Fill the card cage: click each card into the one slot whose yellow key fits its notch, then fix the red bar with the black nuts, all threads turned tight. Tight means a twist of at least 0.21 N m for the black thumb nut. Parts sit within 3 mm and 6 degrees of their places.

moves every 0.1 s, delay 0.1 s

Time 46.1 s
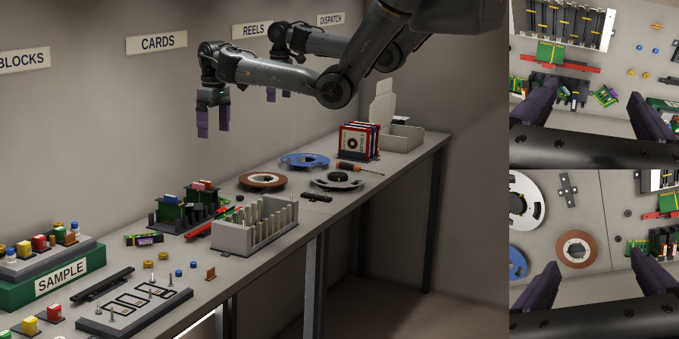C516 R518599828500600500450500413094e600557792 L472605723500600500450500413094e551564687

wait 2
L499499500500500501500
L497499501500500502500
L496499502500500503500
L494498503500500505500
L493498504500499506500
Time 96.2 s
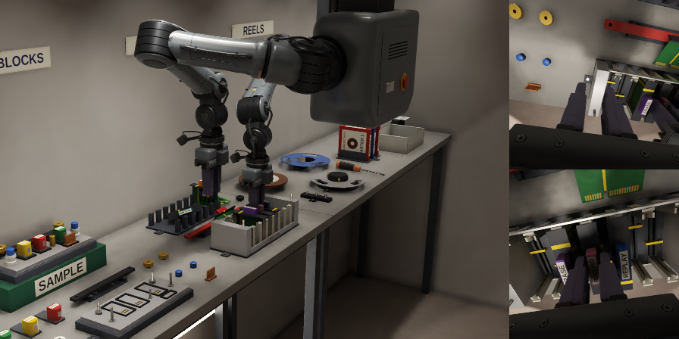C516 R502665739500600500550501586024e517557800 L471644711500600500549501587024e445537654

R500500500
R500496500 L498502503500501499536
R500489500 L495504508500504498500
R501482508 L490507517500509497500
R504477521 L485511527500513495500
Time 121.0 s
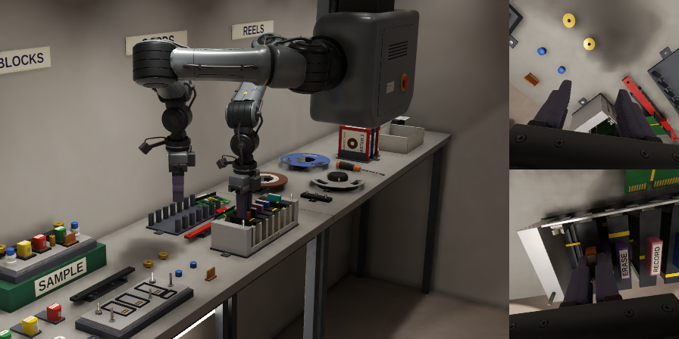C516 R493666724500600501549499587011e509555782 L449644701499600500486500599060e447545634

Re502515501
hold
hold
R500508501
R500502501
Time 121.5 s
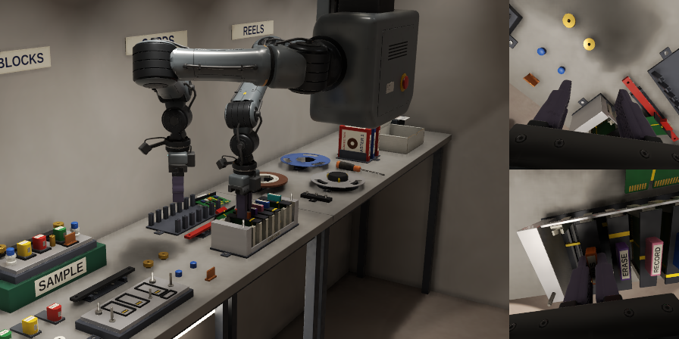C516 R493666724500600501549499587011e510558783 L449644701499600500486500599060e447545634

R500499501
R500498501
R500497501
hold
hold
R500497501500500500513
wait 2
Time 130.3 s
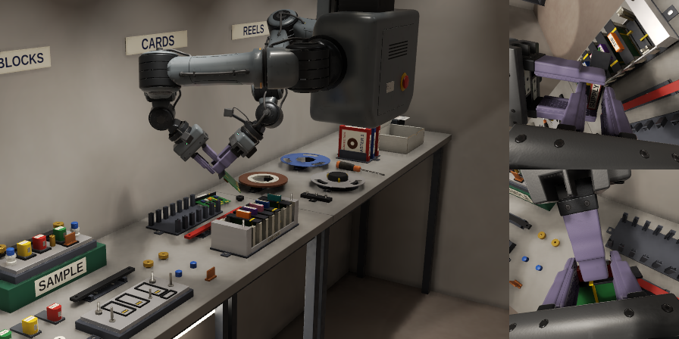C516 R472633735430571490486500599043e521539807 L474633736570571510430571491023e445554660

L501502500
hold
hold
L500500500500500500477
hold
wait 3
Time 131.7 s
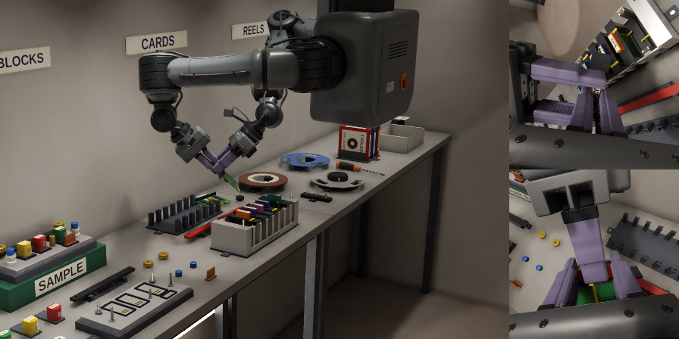C516 R472633735430571490486500599043e521539807 L475634736570571511430571490011e445555660

L500500500500501500500
hold
hold
R503497500
R508491501
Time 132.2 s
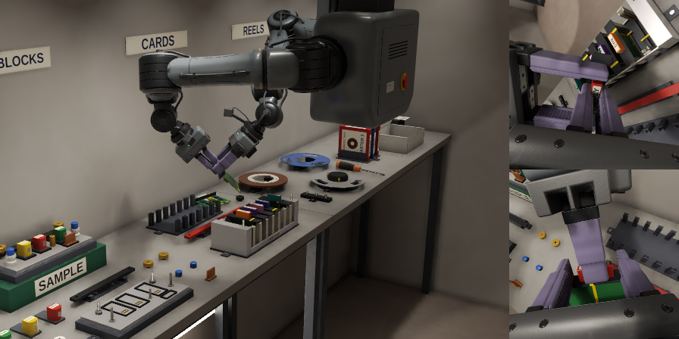C516 R472633735430571490486500599060e521539807 L475634736570571510430571491011e445555661

R517487506500500498500e506487505
R526487514501500494500e511480509
R529494526502500488500e520481519 L501499499502502501500
R527508537502500482500e527485526 L502500498504505503500
R526517544502500479500 L503501496508509505500
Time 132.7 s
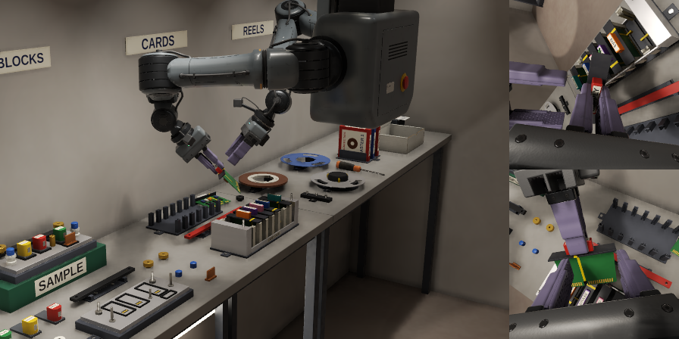C516 R483629744440579492486500599060e526532812 L475634735569572510428570494011e445555660

R526519546502500478500 L505501493512514508500
R525519545502500478500 L506501491514518510500
R525519546503500479500e519496514 L506501490515521511500e499486492
R525517545503500479500e517504514 L507502490515523511500e499486494
R524515543503500480500e515511513 L507501490515523512500e500487493
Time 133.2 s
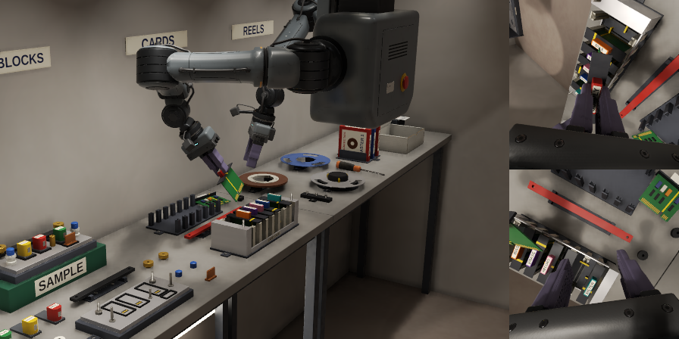C516 R497639770476597497485500599060e541529825 L479635731558581508422552534011e445550656

R521513535502500483500 L507501490514523511500e499488493
R514509524501500488500e504506504 L506501490513524511500
R507505514501500493500e502508503 L506501490511525511500
R503502505 L507501490510525511500
L507501490510525511500
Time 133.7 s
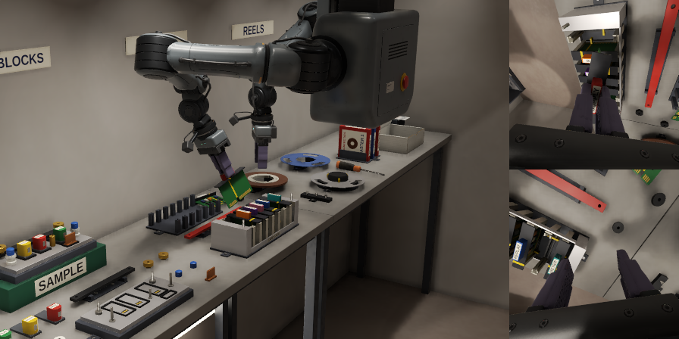C516 R505644784500600500485500599060e546534830 L483636726542591506440523577011e445543653

R500500500 L506501490509526511500
L506501490508526510500
L506501490507526510500
L506502490506526511500e502487509
L506503490504527510500
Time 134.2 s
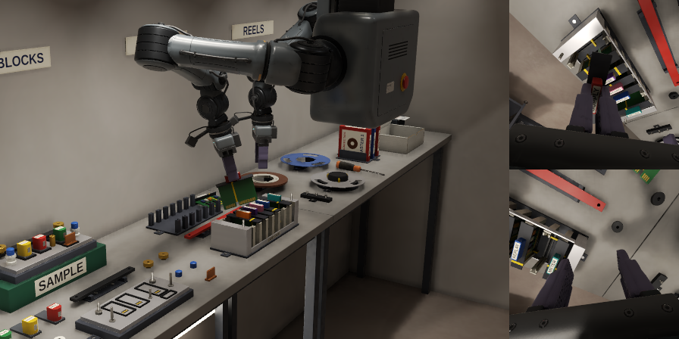C516 R505644784500600500485500599060e546534830 L486637720524597504483500599011e445539654

L505505492503527510500
L504508493503527510500
L503510494502528510500
L501513496501529510500
L500513498500522508500
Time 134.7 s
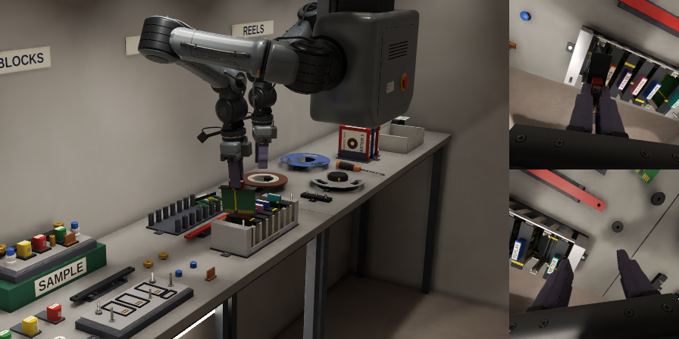C516 R505644784500600500485500599060e546534830 L489641716505600501537497593011e446535663

L500511499500510504500
L500507499
L500503500
hold
hold
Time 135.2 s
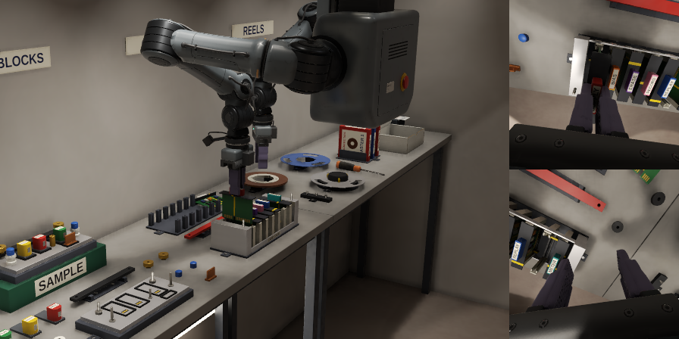C516 R505644784500600500485500599060e546534830 L489645716500600500550500587011e447537669

hold
L500502500
L500505500e501501503
L500509500
L500513500500499500500
L500518500
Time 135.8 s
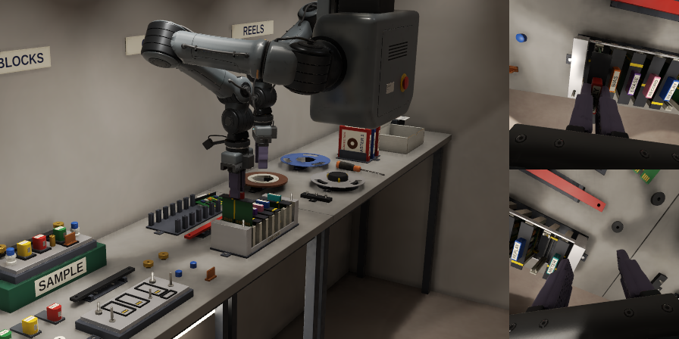C516 R505644784500600500485500599060e546534830 L489648716500600500550500587011e447538670

L500522500
L500524500
L500525500
L500522500
L500519500
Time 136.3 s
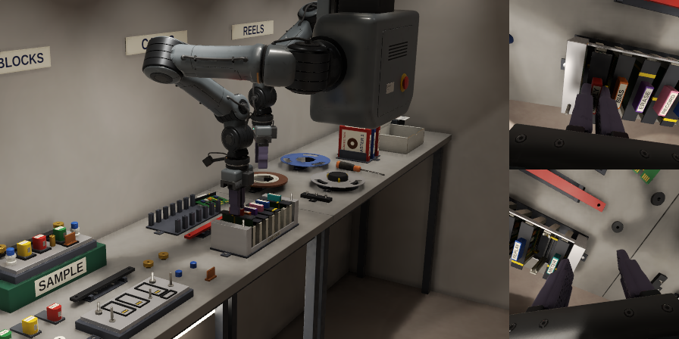C516 R505644784500600500485500599060e546534830 L489661716500600500549500587011e447548672

L500516500e500509503
L500513500
L500513500
L500515500e500516497
hold
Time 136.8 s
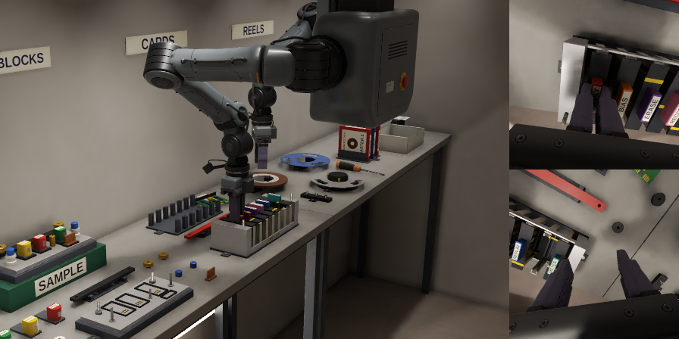C516 R504644784500600500485500599060e546534830 L489665716500600500549500587011e447551673

hold
hold
L500508500
L500502500
L500500500
L500498500
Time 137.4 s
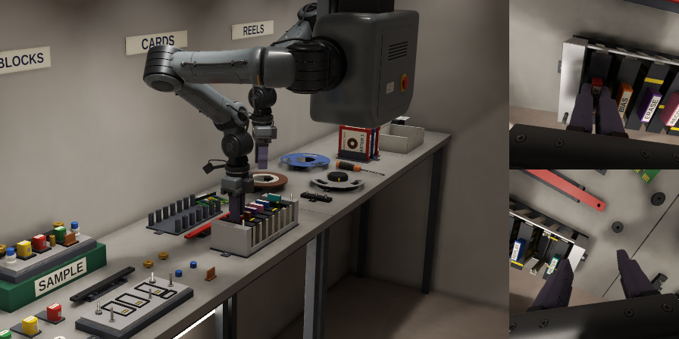C516 R505645784500600500485500599060e546534830 L489665716500600500549500587011e447553672

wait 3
L500497500
L500496500
hold
hold
L500495500500500500513
hold
hold
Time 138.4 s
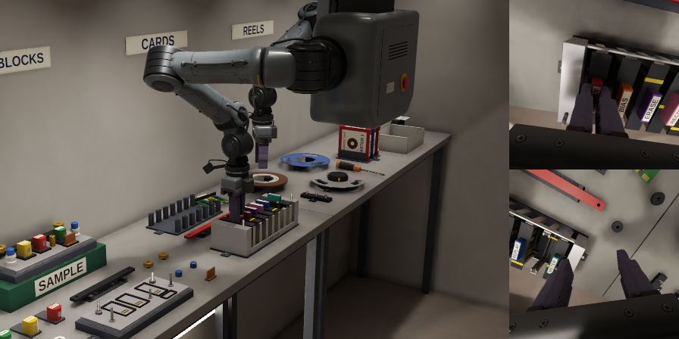C516 R505644784500600500485500599060e546534830 L489665716500600500549500587011e447553672

hold
L500501499
hold
L500495500
L500484500
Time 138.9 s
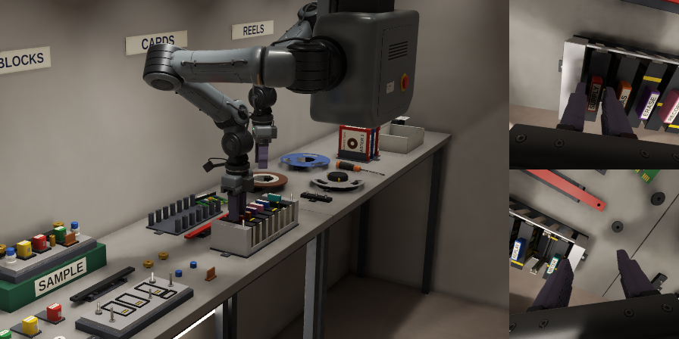C516 R505644784500600500485500599060e546534830 L489664716500600500549500587024e447552672

L500476500
L500474500
L499481500
L500491500
hold
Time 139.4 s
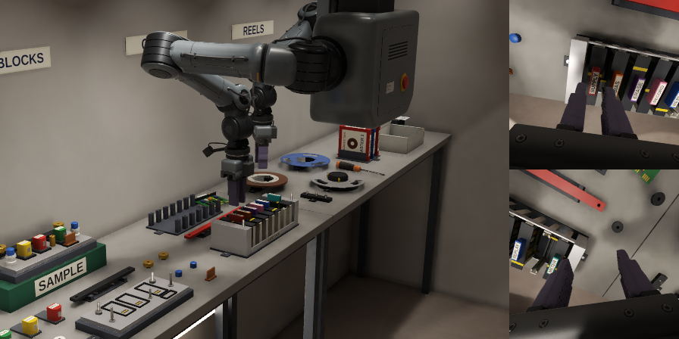C516 R505644784500600500485500599060e546534830 L489653716500600500549500587024e446545670

hold
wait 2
L500501500
L500502500
L500502500
hold
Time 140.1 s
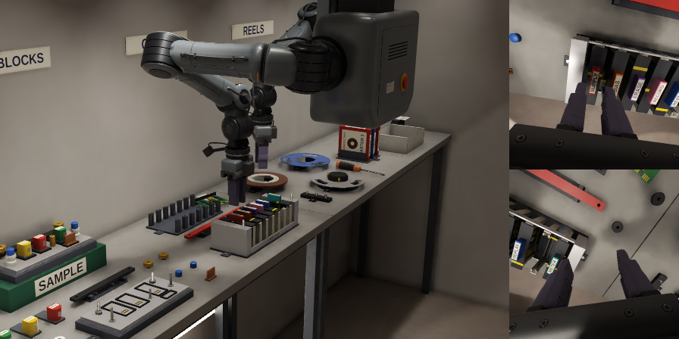C516 R505644784500600500485500599060e546534830 L489653716500600500549500587024e446545670

hold
B500499500
B499491500
R500500500 B499477500
B499463500
B499458500
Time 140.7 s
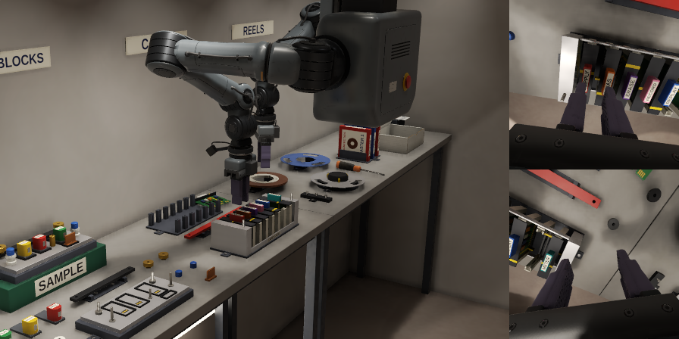C516 R508644789500600500485500599060e548534834 L492653721500600500549500587024e449545673

B499463500
B499476500
hold
hold
hold
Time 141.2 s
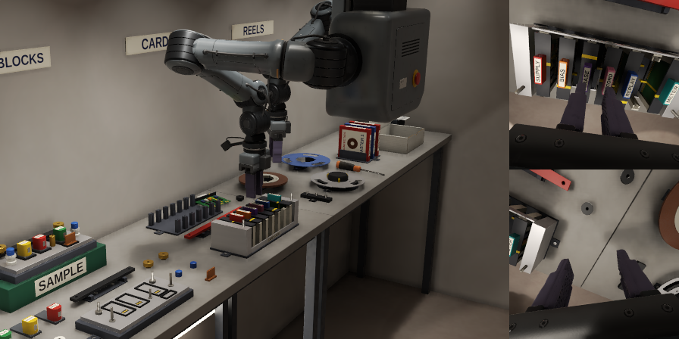C516 R516644802500600500485500599060e557534848 L500653734500600500549500587024e457545687

hold
hold
hold
hold
hold
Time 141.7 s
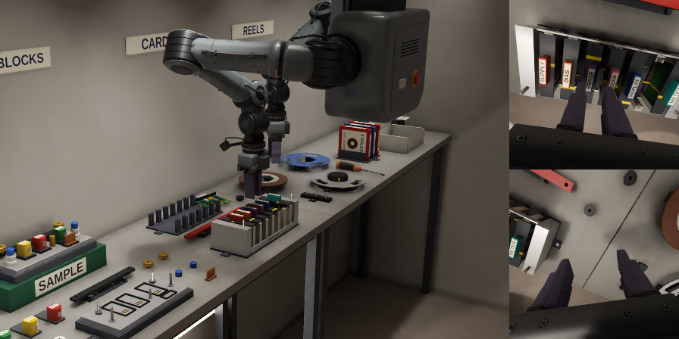C516 R515644801500600500485500599060e556534847 L499653733500600500549500587024e457545687

R498501501500505500500
R494503502500511501500
R490505503501518501500
R487506504501525501500
R485507505501529502500
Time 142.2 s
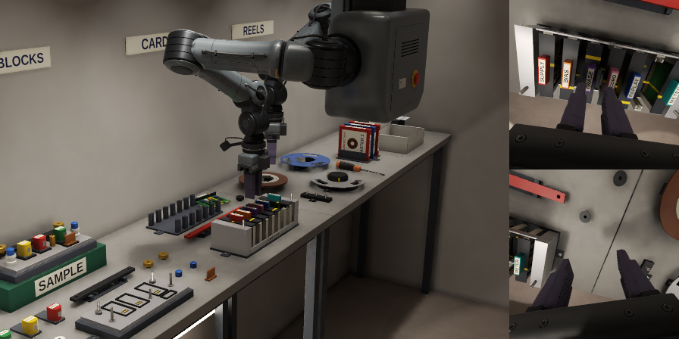C516 R512646802499600501507499600060e556536847 L499653733500600500549500587024e457545687

R484508506501530503500
R485508505500530503500e493509496
R484508505500531503500
R484508505500531503500
R484508505500531503500
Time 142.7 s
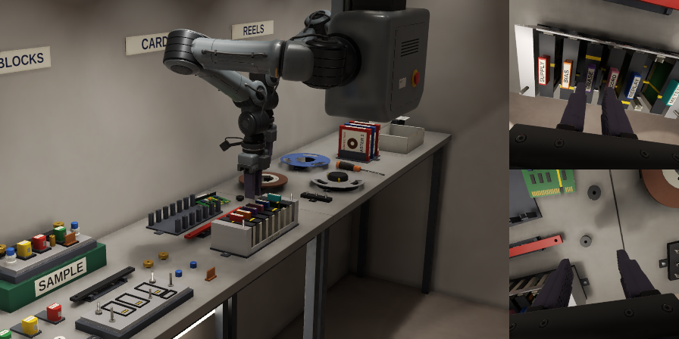C516 R503650805495600503561501579060e552541846 L499653733500600500549500587024e457545687

R484508505500531503500
R484507505499530503500
R485507505499530503500
R485508505499531504500
R484508505499531504500e495511496
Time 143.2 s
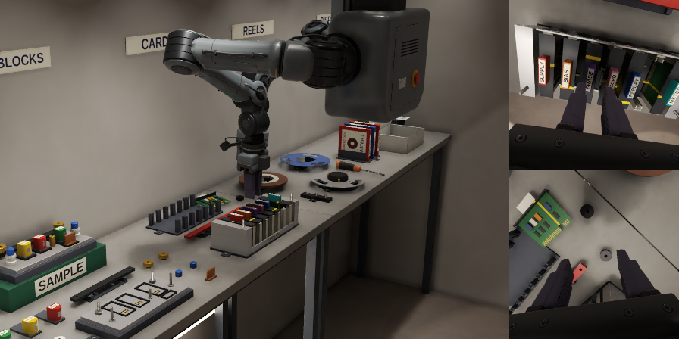C516 R494655807492600506595506531060e550549844 L499653733500600500549500587024e457545687

R484508506499530504500e494510495
R484508505499530504500e496511496
R484507505498531504500e495513495
R484507505498531505500e495512495
R484508505498530505500e497512496
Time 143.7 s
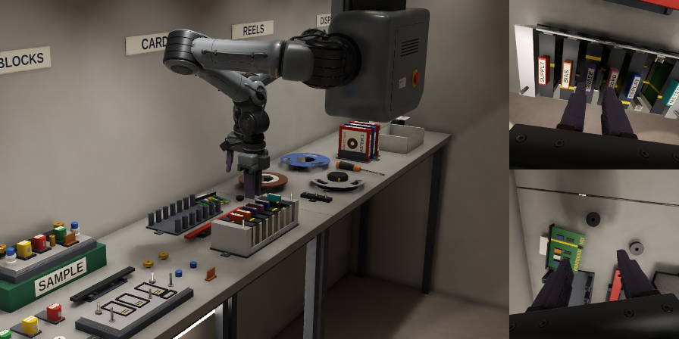C516 R485659810489599508595513472060e547556841 L499653733500600500549500587024e457545687

R484508506498530505500e495512494
R484508506497530505500
R484508505497530505500
R485507505497531505500
R484507505497531506500
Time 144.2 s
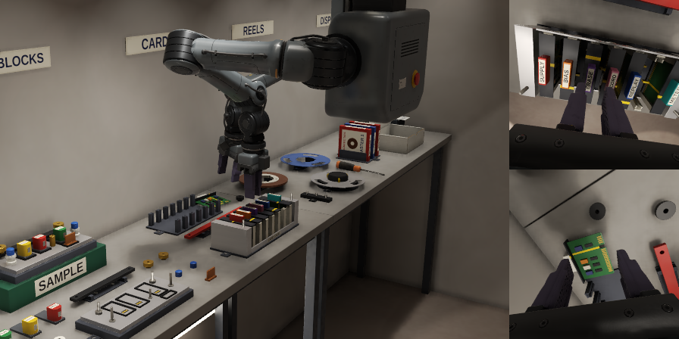C516 R476663813485598511562518424060e545563838 L499653733500600500549500587024e457545687

R484508505497530506500
R484508505496530506500
R484507505496530506500e496510492
R484508505496530506500e494510490
R484508505496529506500e495511490
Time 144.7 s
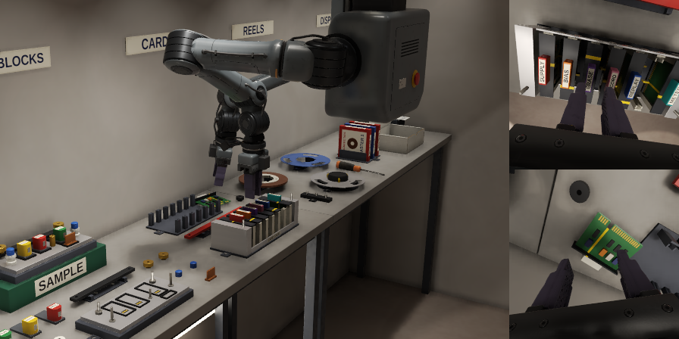C516 R467668815482597513507515401060e542570833 L499653733500600500549500587024e457545687

R484508505496529506500
R485507506495530507500
R485507505495529507500
R487507505496526506500
R489505503497519505500
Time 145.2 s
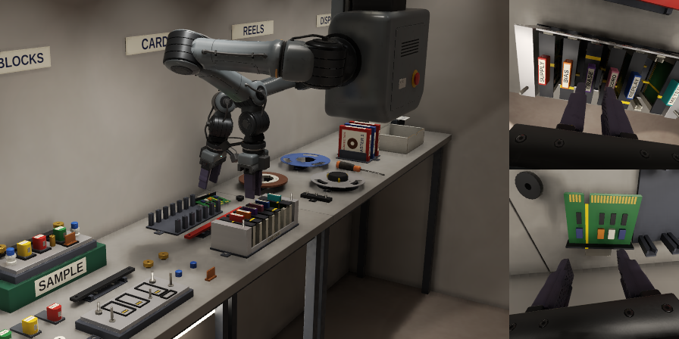C516 R459672818479596516451503413060e540577827 L499653733500600500549500587024e457545687

R493503502498512503500
R497501501499506501500
hold
hold
hold
R499504501
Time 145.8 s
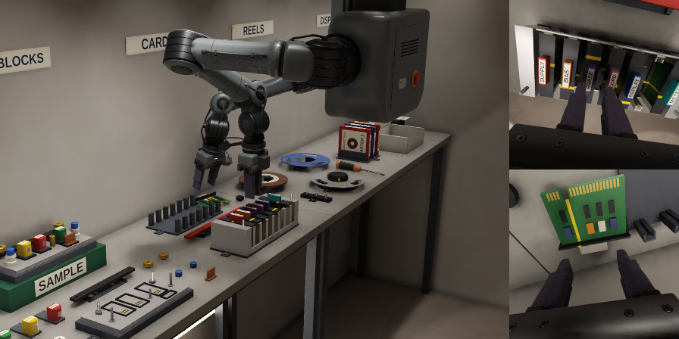C516 R456673818478596516438499422060e539580824 L499653733500600500549500587024e457545687

R497509502
R496515502
R495518503501500500500
R495518503
R496516502
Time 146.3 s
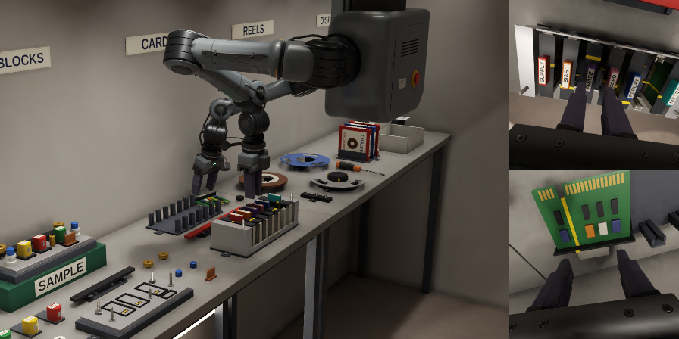C516 R455678819478596517438499422060e537582819 L499653733500600500549500587024e457545687

R498510502
R499505502
R499503501
hold
R500500499
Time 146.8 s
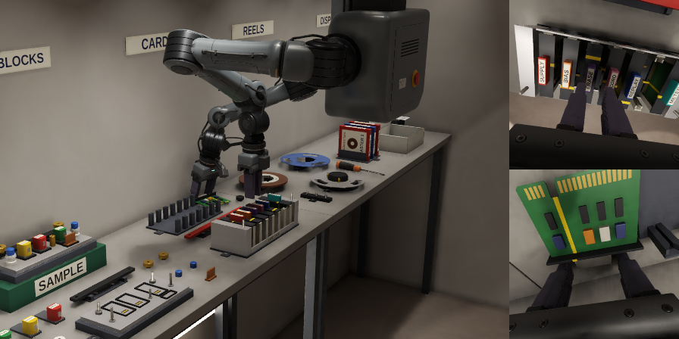C516 R453684821478596517438500422060e535585815 L499653733500600500549500587024e457545687

R500499500500500500460
R500500500500500500460
R500500500500500500460
R500500500500500500460
R500500500500500500490
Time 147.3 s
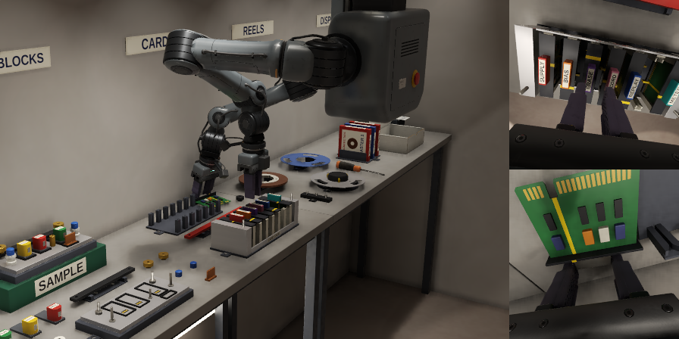C516 R453684820478596517438500422044e535585815 L499653733500600500549500587024e457545687

R500500500500500500490
R500500500500500500490
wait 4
R500498500 L498495507502503498500
R500494500 L496488515504506494500
R500487500 L493480525506510490500
R501481498499498500500e504488515 L491474534509514488500
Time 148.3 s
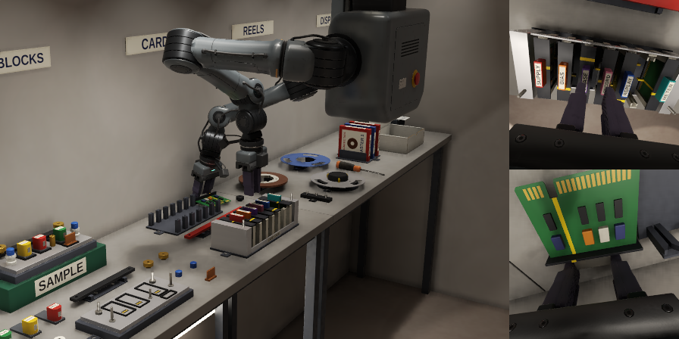C516 R453683820478596517438500422043e535584815 L499651736504600503553495585024e457543684

R505478492498493504500 L490471538511516488500
R510478484496487508500 L490471537512515488500
R516477476495482511500 L491471537512515488500
R519474469495479513500 L491470537513515488500
R521472466495477516500e546493538 L492474532512512490500
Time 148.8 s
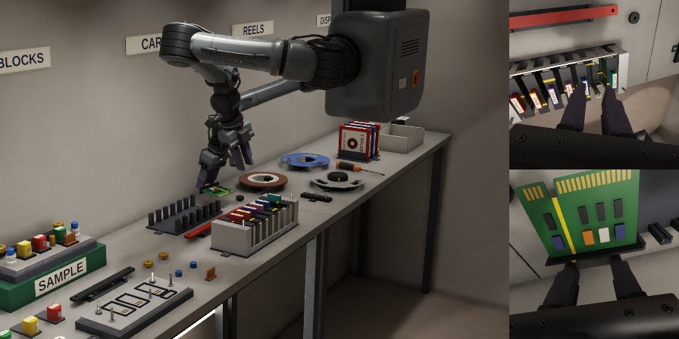C516 R458672814465594507454490412043e547580833 L493635755529594518570466563024e456539676

R523472464496477517500e547493533 L494482522509508493500
R524471464497477518500e545496526 L497490512505505496500
R523471464498478520500e544497521 L499497504
R523471464499479521500 L500500501501500500500
R523471464500480522500
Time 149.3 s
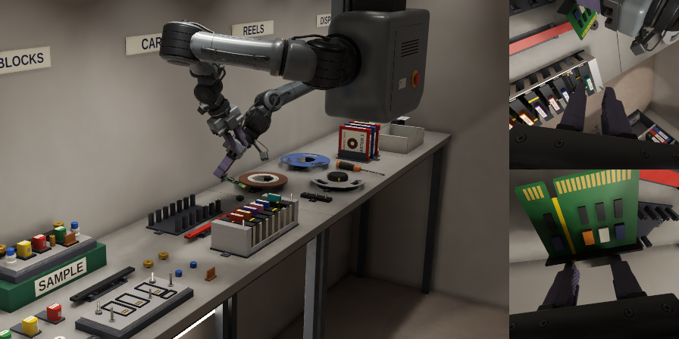C516 R471656795440577481500476403043e571577851 L489626766542587526573450546024e456539677

R523470465501481522500
R524469466502483523500
R523470467502485524500
R522472468502486523500e522507500
R518477474502489519500e515505499
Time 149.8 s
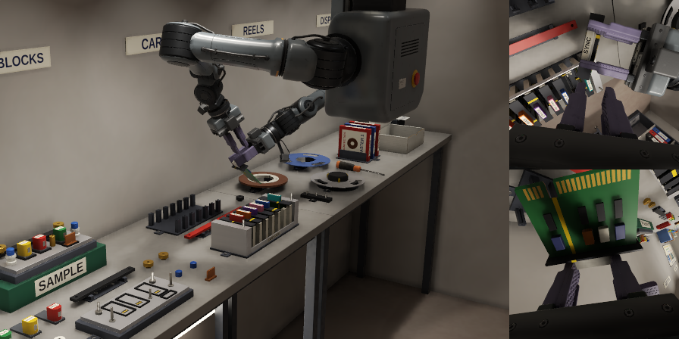C516 R485639776423548458541487410043e590579855 L489626766542587527573450546024e456539676

R513484483502493514500e510505499
R508492490501496508500
R503497496
hold
R499500500
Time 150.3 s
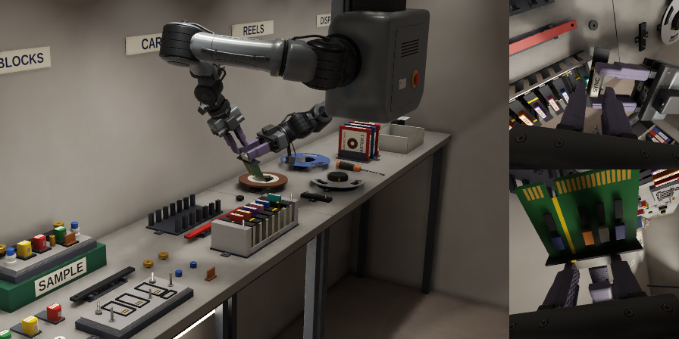C516 R491631767420531449554500416043e595581855 L490626766542587527573450546024e456539676

hold
hold
L502503501
L505506503499500500500
L507511505e501502511
L508514506499500499500
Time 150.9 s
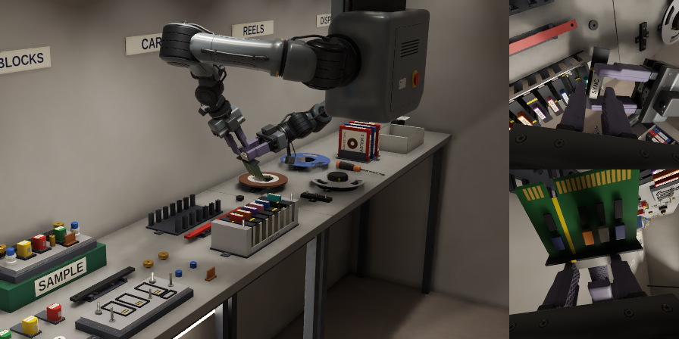C516 R491631767420531449553499415043e595581855 L490628767542587526573450546024e456540678

L508513505
L506511503500500500500
L504508502
L502504501
L500502500
